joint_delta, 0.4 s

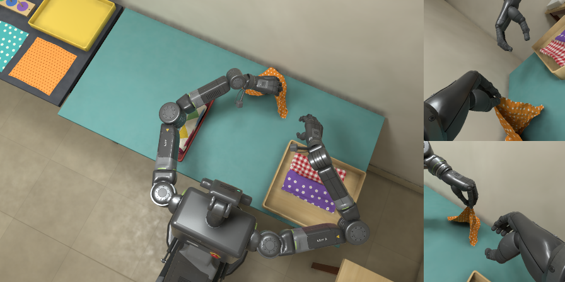R joints 105 58 -72 114 70 -60 54, 556 -168 246, 27 32 -91, 93 17 34, 45, tips 14 17 124, 21 77 126, 4 77 125, -12 77 122, -28 79 110. L joints 101 24 -76 66 121 -44 -54, 669 -16 225, 36 -42 -83, -13 86 -49, 0, tips 15 -40 125, 22 -50 125, 3 -47 126, -13 -47 122, -28 -49 109. Torso joints 186. Base. Camera -26 -13 1626, 26 11 -96, 42 -91 1

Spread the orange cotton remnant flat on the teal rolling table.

R501515519503535511501501t500500500i500500500m500500500r500500500l500499500 L549523497504508499684500t501485495i499509496m501504498r500500500l500500500 B500500500
